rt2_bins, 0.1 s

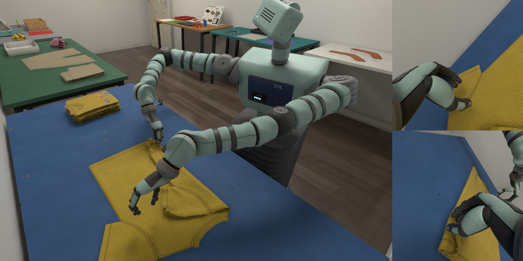R 495 -312 29, 11 -2 -99, 29 96 1, 14, tips 13 26 105, 18 53 106, 4 53 105. L 761 -68 71, 20 -4 -98, -96 21 -20, 36, tips 12 -15 105, 18 -64 105, 3 -64 105. Base. Camera 959 270 582, -64 -51 -57, -62 78 0

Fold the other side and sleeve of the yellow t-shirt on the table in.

0 129 127 127 128 128 128 210 128 128 128 128 128 128 128 128 128 128 128 129 128 128 128 141 128 128 128 128 128 128 128 128 128 128 128 128
